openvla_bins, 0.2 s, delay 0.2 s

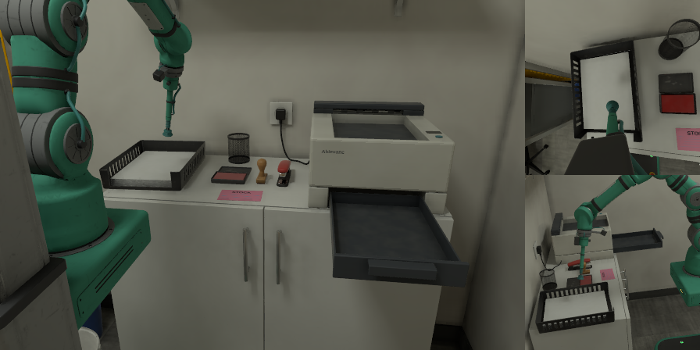R -308 -132 1277, -18 81 55, 98 18 7, 40. Camera 1266, 0 -94 -35

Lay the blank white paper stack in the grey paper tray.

115 143 147 110 141 120 255
